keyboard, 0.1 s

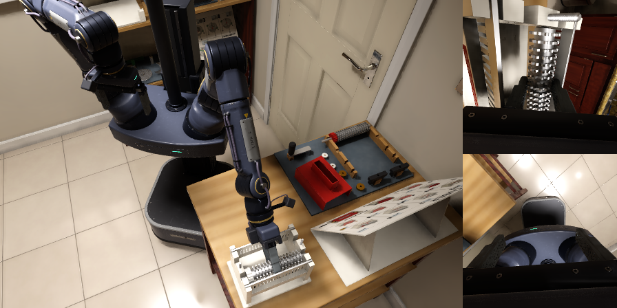R -301 602 642, 0 100 0, -98 0 21, 110. L 86 852 301, 23 73 -64, 26 -68 -68, 37. Base. Camera 969, -2 79 62, 100 3 0

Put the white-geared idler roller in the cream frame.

L> d1 f2 i1 j1 x36
